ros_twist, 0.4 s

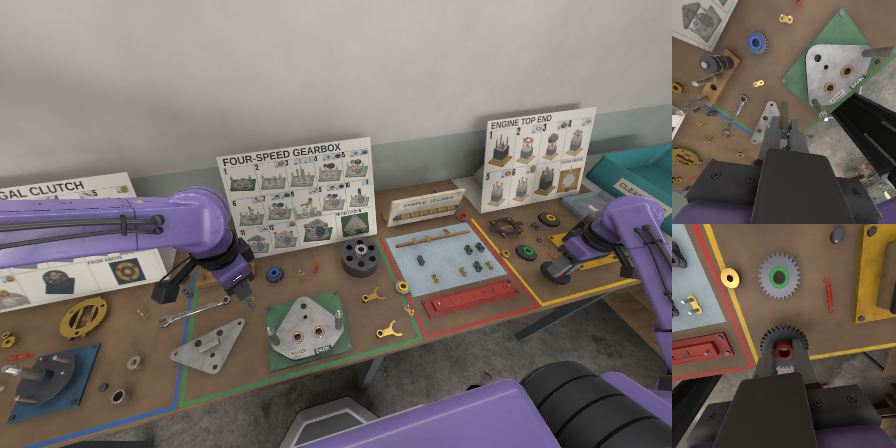R 312 -678 60, 0 0 -100, -1 -100 0, 25. L 392 108 179, 1 1 -100, -87 -50 -1, 14. Base. Camera 126 -20 633, 64 -16 -75, -24 -97 0

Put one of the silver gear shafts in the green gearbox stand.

right_twist: {linear: {x: 0.000, y: 0.000, z: 0.000}, angular: {x: 0.00, y: 0.00, z: 0.00}}
right_gripper: {position: 0.000}
left_twist: {linear: {x: -0.120, y: -0.151, z: -0.062}, angular: {x: 0.00, y: 0.00, z: 0.00}}
left_gripper: {position: 0.000}
cmd_vel: {linear: {x: 0.000, y: 0.000}, angular: {z: 0.000}}
